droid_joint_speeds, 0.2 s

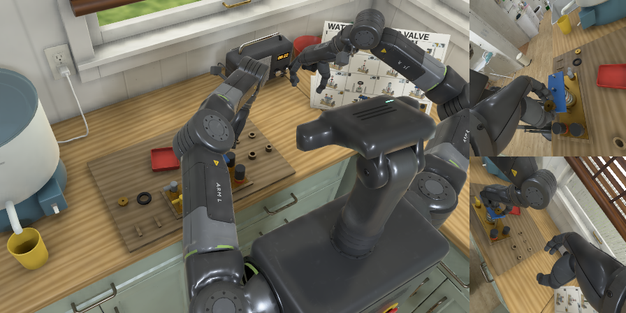R joints 91 67 -64 106 -88 79 -172, 458 -292 302, 0 -1 -100, 85 52 0, 52, tips 15 13 124, 24 80 125, 6 81 125, -10 40 66, -22 39 60. L joints 102 -19 -118 41 -65 115 -11, 470 -38 167, 0 0 -100, 42 -91 0, 20, tips 15 -28 124, 24 -62 125, 6 -65 125, -10 -43 56, -22 -42 50. Torso joints 357. Base. Camera -178 337 994, 55 -36 -75, -50 -87 5

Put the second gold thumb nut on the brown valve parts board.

[0.00, 0.00, 0.00, 0.01, 0.00, 0.00, 0.01, 0.46, 0.000, 0.000, 0.000, 0.000, 0.000, 0.000, 0.000, 0.000, 0.000, 0.000, 0.000, 0.000, 0.000, 0.000, 0.000, 0.27, 0.14, 0.05, 0.45, -0.17, -0.09, -0.43, 0.94, 0.000, 0.000, 0.000, 0.000, 0.000, 0.000, 0.000, 0.000, 0.000, 0.000, 0.000, 0.000, 0.000, 0.000, 0.000, 0.000, 0.000, 0.000, 0.00]
